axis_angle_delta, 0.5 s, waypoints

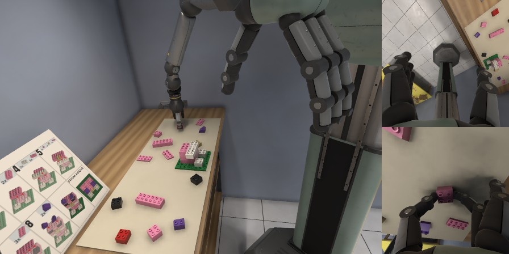R 132 -702 30, 0 0 -100, -55 -84 0, 27, tips 0 -24 145, 23 89 140, 0 21 146, -23 89 140. L 440 51 453, 0 0 -100, 0 -100 0, 126, tips 0 76 145, 23 -74 147, 0 -74 147, -23 -74 147. Base. Camera 673 204 555, -50 -73 -46, -79 60 -11

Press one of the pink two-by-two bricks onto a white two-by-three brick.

right position: 0.5 1.4 4.1; rotation: 0.09 0.08 -0.99 0.7; gripper: 1.2; thumb: 0.0 1.0 -0.3; index: 0.0 -0.8 0.4; middle: 0.0 -1.4 -0.5; ring: 0.0 -0.1 0.0
left position: 0.0 0.0 0.0
base: 0.0 0.0 0.0
